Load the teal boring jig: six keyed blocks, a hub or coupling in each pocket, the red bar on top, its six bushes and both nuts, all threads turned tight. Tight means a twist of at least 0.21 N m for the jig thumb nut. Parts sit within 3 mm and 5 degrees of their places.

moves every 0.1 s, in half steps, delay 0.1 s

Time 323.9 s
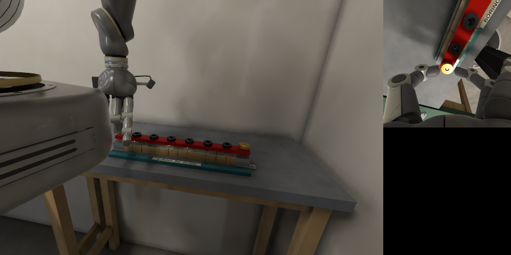C519 R451543377500600500523500403031t500472658i530624657m500526660r470622659e491397330

R500500500500508500500t500507500m500492500
R500500500500510500500t500502499i500499501m500496498r500502498
R500500500500510500500t500501500i500501500m500499500r500503497
R500500500500510500500t500500499m500497499r500503497
R500500500500518500500t500501499i500498502m500494498r500501499
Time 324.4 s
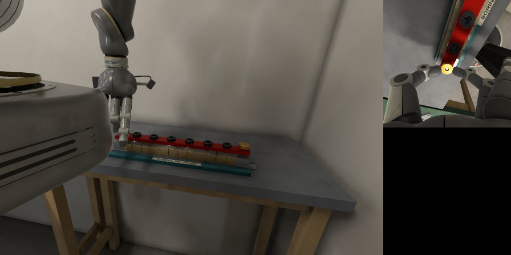C519 R451543377500600500515500401023t500476658i530625657m500522660r470621660e490397330

R500500500500550500500t500501499i500496504r500499500
R499500502500584500500t500502499i500496504m500494498r500499501
R499500502500598500500t500503498i500496504m500493497r500499500
R499500502500600500500t500504498i500496503m500492497r500500499
R499500502500602500500i500496503m500491497r500498501
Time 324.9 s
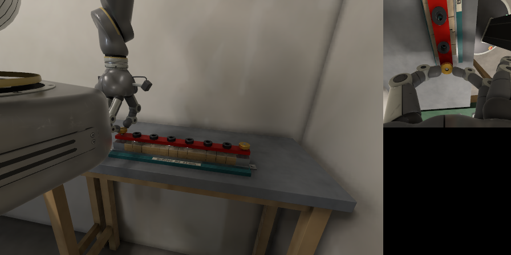C519 R451543377500600500451500413022t500476658i530619662m500521660r470617663e483393330

R501500503500602500500t500505498i500495503m500490496r500492505
R501500503500600500500i500494505
R501500503500600500500t500506497i500493505m500489495r500493505
R501500503500602500500i500494504m500488495r500494504
R501500503500602500500t500507497i500499500m500487494r500494504
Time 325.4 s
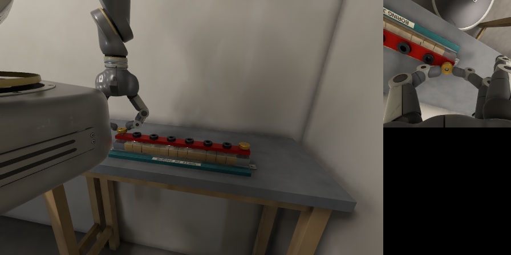C519 R451543377500600500401500483022t500476658i530613667m500521660r470609668e475391330

R502500501500600500500i500505497r500493504
R502502501500600500500t500508496i500506496m500486493r500494503
R502502501500600500500i500504497m500485493r500494503
R502502501500600500500
R502500501500602500500i500501499r500496502e483498502
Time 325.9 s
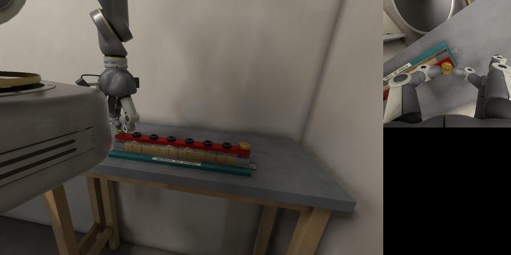C519 R451543377500600500439500579022t500476658i530606671m500521660r470599674e465388330

R503500499500602500500
R503502499499600502500
R503502499500600500500m500485492r500498501
R501502498500602500500
R501502498500602500500
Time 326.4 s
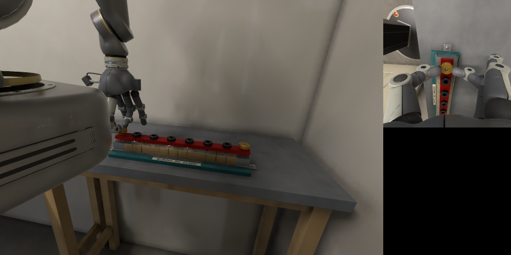C519 R451543377500600500532500595022t500476658i530603673m500521660r470596676e459388330

R501502498500600500500
R501502498500592500500
R501502498500558500500
hold
hold
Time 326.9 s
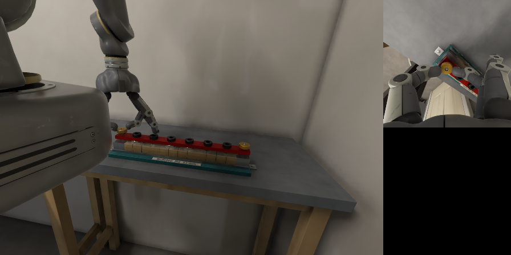C519 R451543377500600500588500547022t500476658i530603673m500521660r470595676e455387330

hold
R498500499500494500500t500504498i500503498m500492497
R498500499500490500500t500499500i500501500m500499500
R498502499500488500500t500498500m500501500
R498502499500482500500t500497500m500503500
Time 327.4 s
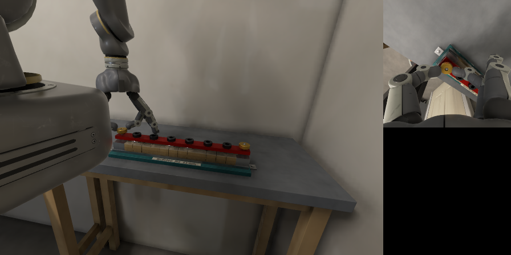C519 R451543377500600501586500551022t500475658i530603674m500521660r470595676e455387330

R500500500500450500500t500495500i500500501m500504500
R501500498500414500500t500497500i500500501m500504500r500502499
R501500498500400500500i500511493m500503500r500514492
R500500500498398499500i500513491r500519489
R500500500498398499500i500516488r500520488
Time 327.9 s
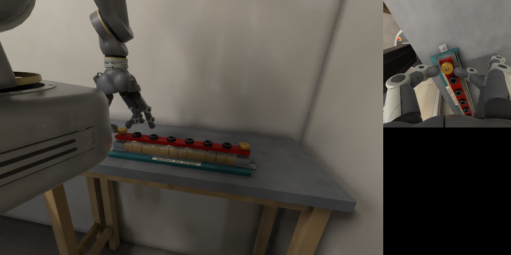C519 R451544377500600500535500594031t500471658i530609670m500526660r470603672e460388330

R500500500500398500500i500510492r500515489
R502500501500398500500i500509493r500509492
R502500501500400500500t500501500i500506495r500504496
R500500500500400500500
R501500498500398500500i500502498r500508493
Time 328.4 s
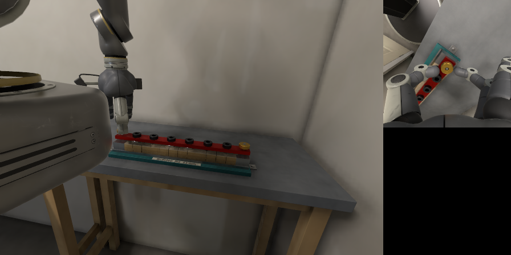C519 R451544377500600500441500581031t500471658i530623659m500526660r470618662e466389330

R501500498500398500500r500508493
R500500500500400500500i500501499r500505496
R500500500500400500500e537510500
R500500500500398500500
R500500500500398500500
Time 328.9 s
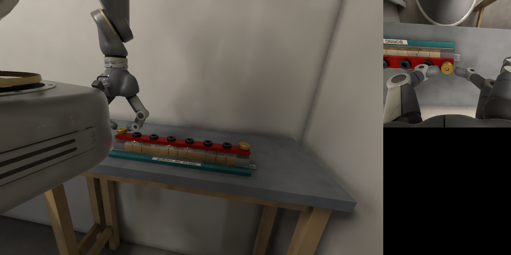C519 R451544377500600500400500495031t500472658i530624657m500526660r470625657e476391330

R500500500500400500500
R500500500500400500500
R502500501500398500500
R500500500500398500500
R500500500501400498500
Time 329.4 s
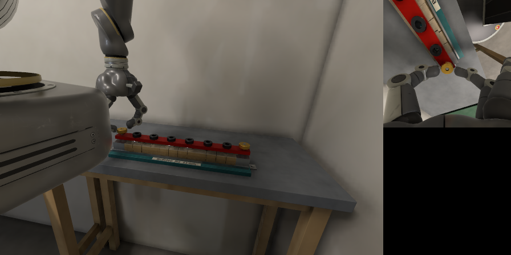C519 R451543377500600500442500419031t500472658i530625657m500526660r470625657e484393330

R500500500501400498500
R500500500500406500500
R500500500500442500500
R500500500500482500500
hold
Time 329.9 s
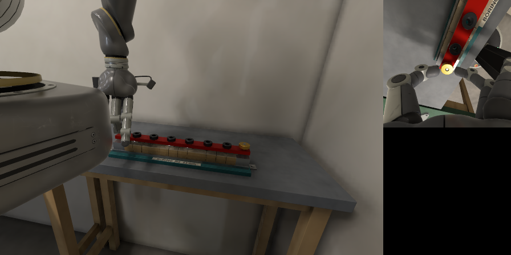C519 R451544377500600501523501403031t500472658i530625657m500526660r470625657e492397330

hold
R500500500500506500500t500504500m500495500
R500500500500510500500t500507500m500493499
R500500500500510500500t500502499i500499501m500496498r500498501
R500500500500510500500t500501500i500500499m500497500r500500499
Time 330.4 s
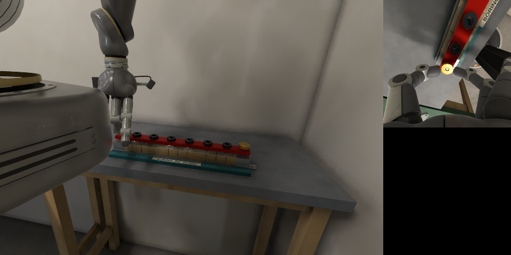C519 R451544377500600500518500402022t500476658i530625657m500521660r470624657e491397330

R500500500500510500500t500502500i500500499m500500501r500501499
R500500500500516500500i500501499
R500500500500550500500t500504500
R500502500500584500500t500504500
R498502499500598500500t500502499i500498502m500495498r500498502
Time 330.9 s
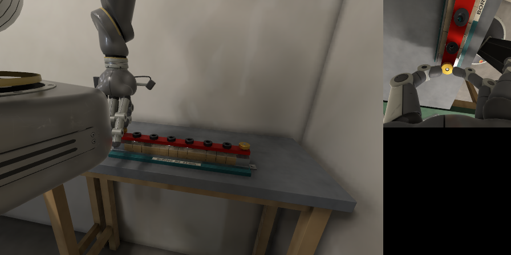C519 R451543377500600500487500401021t500478658i530625656m500522661r470625656e487395330

R498500499500600500500t500504497i500493506m500489495r500493506
R498500499500602500500t500508495i500493506m500484492r500493506
R500500500500602500500i500492506r500492506
R500500500499600502500t500509495i500492506m500484492r500492506
R500500500499600502500i500492506r500492506
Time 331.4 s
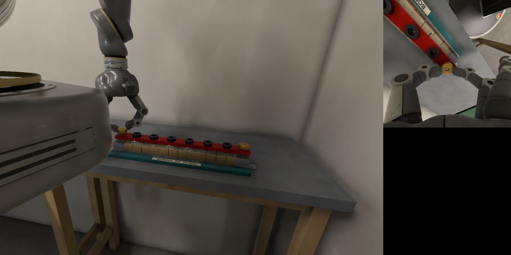C519 R451544377500600500410500456021t500477658i530616664m500521660r470616664e477391330

R500500500500600500500i500492505r500492505
R499500502500600500500i500492505r500492505
R499500502500600500500i500492505r500492505
R502500501500602500500i500492505r500492505
R502500501500602500500i500492504r500492504
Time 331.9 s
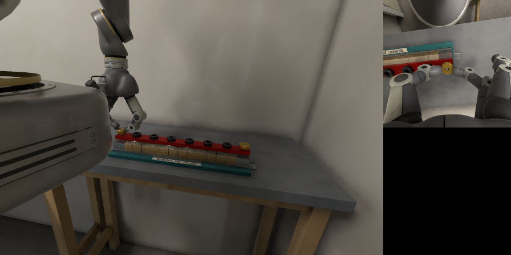C519 R451544377500600500413500550021t500477658i530604672m500521661r470604672e468389330

R502500501500600500500
R502500501500600500500i500495502r500496502
R502500501500600500500i500496502r500496501
R502500501500600500500
R502500501500600500500
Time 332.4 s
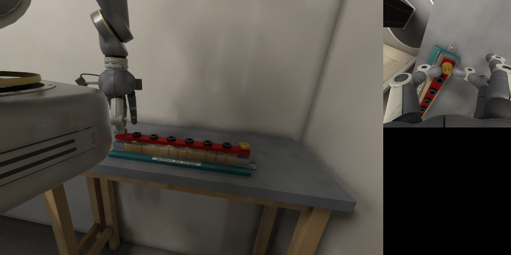C519 R451544377500600500493500600021t500477658i530595676m500521661r470595676e461388330

R500500500500600500500
R500500500501602498500e482498499
R500500500501602498500
R500500500500594500500
R500500500500556500500
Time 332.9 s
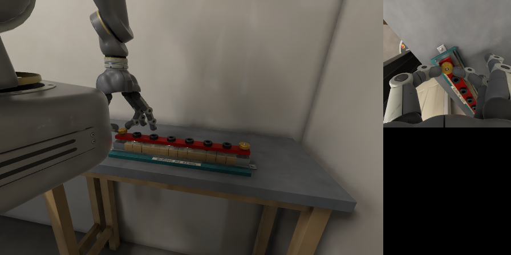C519 R451544377500600500579500561021t500477658i530594677m500521661r470594676e456388330

R500500500500518500500
hold
hold
R500500500500494500500t500505498m500492497
R500500500500490500500t500499500m500499500
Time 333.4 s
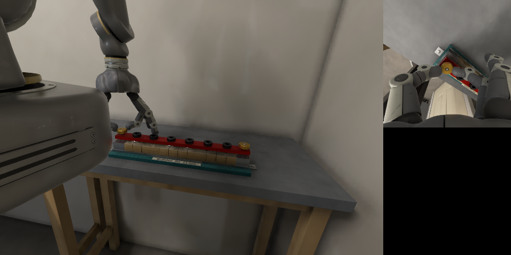C519 R451544377500600500588500548021t500477658i530594677m500521661r470594676e455388330

R500500500500488500500t500498500m500502500
R500500500500482500500t500497500m500503500
R500500500500450500500t500496500m500505500
R500500500500416500500t500496500i500514493m500504500r500513494
R501500498500400500500i500519489r500520489
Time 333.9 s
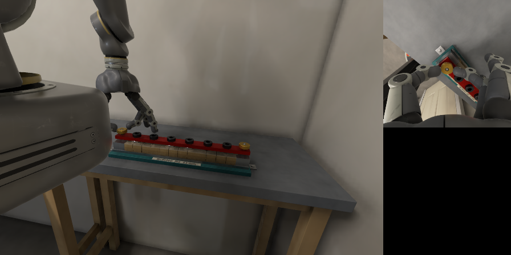C519 R451544377500600500568500573027t500474658i530595676m500525661r470594676e458388330

R501500498500398500500i500522486r500522487
R500500500500398500500i500516489r500517488
R500500500500398500500i500511491r500511492
R500500500500400500500i500506495r500506495
R500500500500400500500i500503497r500503497
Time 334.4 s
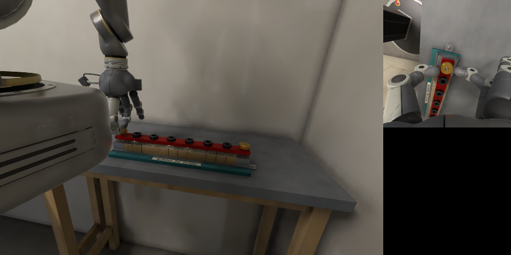C519 R451544377500600500476500597031t500472658i530621660m500526661r470623659e464388330

R500500500500398500500i500505496
R503500499500398500500r500504496
R501500498500398500500i500502498r500505496
R500500500500400500500
R500500500500400500500
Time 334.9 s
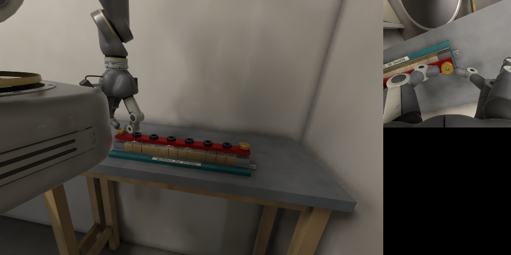C519 R451544377500600500406500533031t500471658i530624657m500526661r470623659e472390330

R500500500500398500500r500501499
R500502500500398500500
R500500500500400500500
R500500500500400500500e539514499
R500500500500398500500
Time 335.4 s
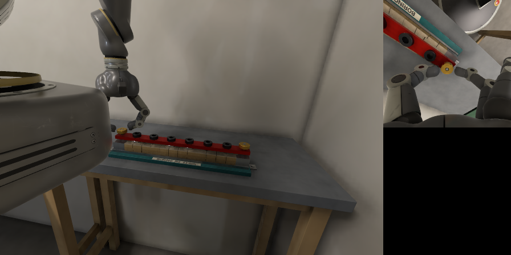C519 R451544377500600500420500440031t500471658i530624657m500526661r470625657e481393330

R500500500500398500500
R500500500500400500500
R500500500500400500500
R500500500500406500500
R500500500500442500500
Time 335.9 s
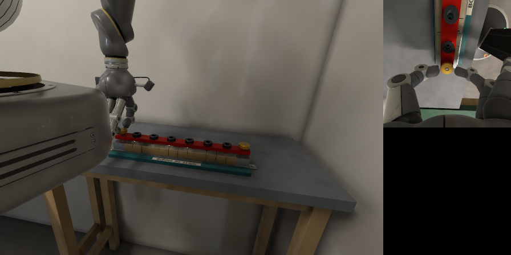C519 R451544377500600500506500400031t500471658i530624657m500526661r470625657e491397330

R500500500
hold
hold
R500500500500506500500t500509500m500494500
R500500500500510500500t500511500
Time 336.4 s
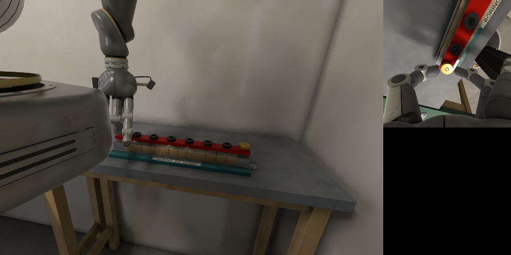C519 R451544377500600500522500402031t500472658i530624657m500526661r470625657e492398330

R500500500500510500500t500506499m500494499
R500500500500510500500t500498499m500498499
R501502498500510500500t500501497i500497502m500492496r500498502
R500500500500516500500t500504496i500493506m500489494r500494505
R500500500500550500500t500503498i500492506m500492497r500493506
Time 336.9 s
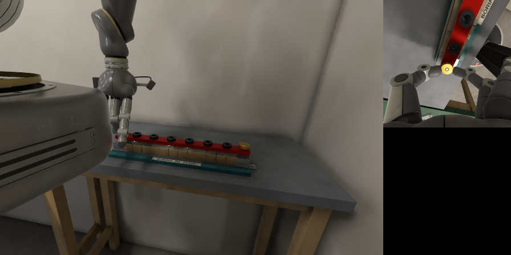C519 R451544377500600500512500401022t500476658i530622659m500521660r470624658e491397330

R499500502500584500500t500505497i500492506m500491496r500493506
R499500502500598500500i500492506m500490496r500492506
R499500502500602500500t500506497i500492505m500489495r500494504
R501500503500602500500t500507497i500492505m500488495r500496503
R501500503500600500500i500492505r500494504
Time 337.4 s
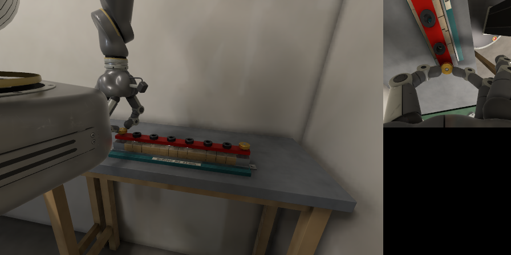C519 R451544377500600500434500425022t500476658i530610668m500521660r470612667e481393330

R502500501500600500500t500508496i500493504m500487494r500494504
R502500501500602500500i500493504m500486493
R502500501500600500500t500508496i500494503m500485493r500496502
R502500501500600500500i500494503r500496502
R502500501500600500500r500495503
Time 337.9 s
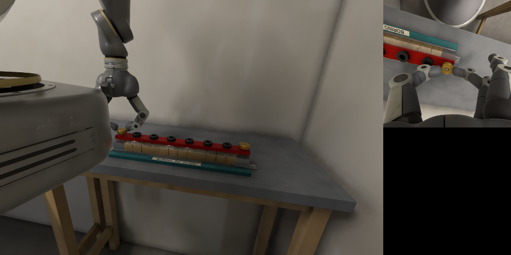C519 R451544377500600500401500512021t500476658i530599674m500521660r470605672e472390330

R502500501498602499500i500497502r500494503
R502500501500602500500
R502500501500600500500
R502500501500600500500i500498500r500497501
R502500501500600500500
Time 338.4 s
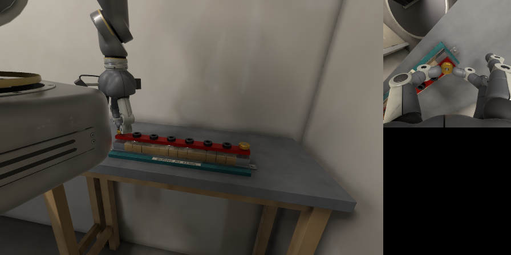C519 R451544377500600500455500589021t500476658i530596676m500521660r470598675e464388330

R502500501500600500500r500497501e484498500
R501500498500602500500
R501500498500602500500
R501500498500600500500
R500500500500600500500
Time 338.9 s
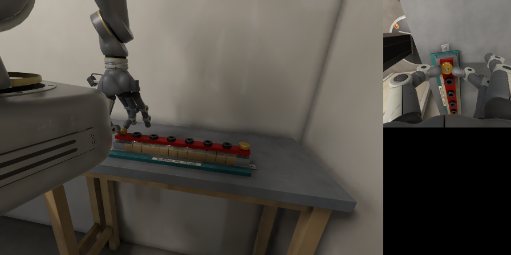C519 R451544377500600500550500587021t500476658i530594676m500521660r470595676e458388330

R500500500500594500500
R500500500500558500500
hold
hold
hold
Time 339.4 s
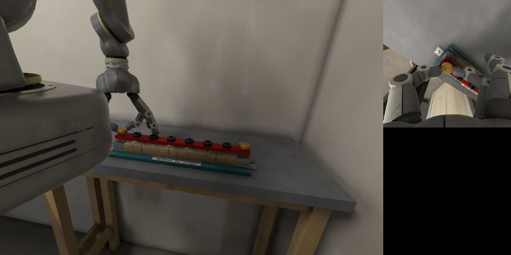C519 R451544377500600500588500547021t500476658i530594676m500521660r470595676e455388330

R500500500500494500500t500505498m500492497
R500500500500490500500t500499500m500499500
R500500500500490500500t500498500m500501500
R500500500500484500500t500497500m500503500
R500500500500450500500t500496500m500505500
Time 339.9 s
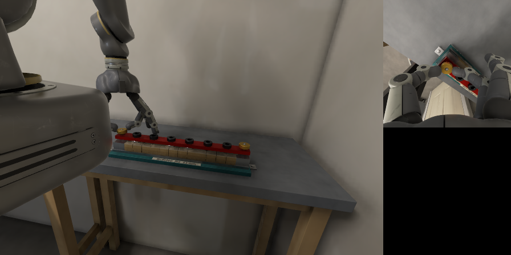C519 R451544377500600500584500554023t500475658i530594676m500521660r470595676e455388330

R500500500500414500500t500496500i500506498r500505497
R501500498500400500500t500498500i500518491r500516491
R501500498500398500500i500520489r500517491
R500500500500398500500i500517489r500520487
R500500500500398500500i500513490r500515489
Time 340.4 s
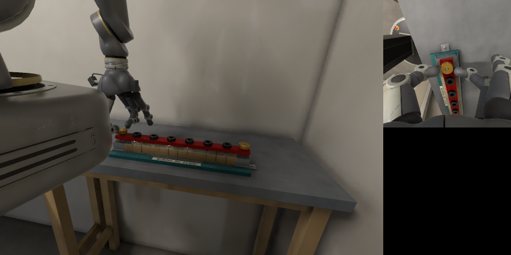C519 R451544377500600500516500599031t500472658i530612667m500526660r470611668e461388330

R500500500500400500500i500509492r500510492
R500500500500400500500i500506495r500506495
R500500500500398500500
R500500500500398500500i500502499
R501500498500400500500e537508500
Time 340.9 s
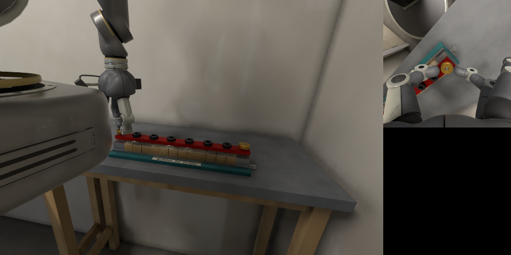C519 R451544377500600500426500567031t500471658i530624657m500526660r470624657e468389330

R501500498500398500500
R502500501500398500500
R500500500500400500500i500502498
R500500500500400500500i500502498
R500500500500400500500
